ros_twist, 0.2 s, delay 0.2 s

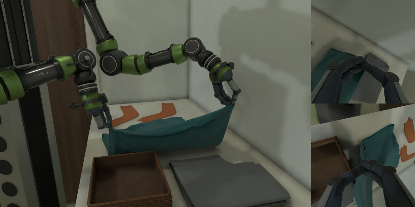R 242 -36 165, 16 44 -88, -19 89 41, 0, tips 0 -2 140, 12 3 143, -12 5 144. L 687 62 228, 41 0 -91, 61 -75 27, 0, tips 0 4 141, 12 -8 144, -12 -8 144. Base. Camera 523 -778 469, -13 95 -28, 99 13 -3

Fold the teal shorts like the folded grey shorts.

right_twist: {linear: {x: -0.028, y: 0.052, z: 0.016}, angular: {x: -0.06, y: -0.08, z: 0.42}}
right_gripper: {position: 0.000}
right_thumb: {thumb_x: 0.000, thumb_y: 0.000, thumb_z: 0.000}
right_index: {index_x: 0.000, index_y: 0.000, index_z: 0.000}
right_middle: {middle_x: 0.000, middle_y: 0.000, middle_z: 0.000}
left_twist: {linear: {x: -0.050, y: 0.108, z: 0.067}, angular: {x: 0.07, y: 0.00, z: 0.08}}
left_gripper: {position: 0.000}
left_thumb: {thumb_x: 0.000, thumb_y: 0.000, thumb_z: 0.000}
left_index: {index_x: 0.000, index_y: 0.000, index_z: 0.000}
left_middle: {middle_x: 0.000, middle_y: 0.000, middle_z: 0.000}
cmd_vel: {linear: {x: 0.000, y: 0.000}, angular: {z: 0.00}}
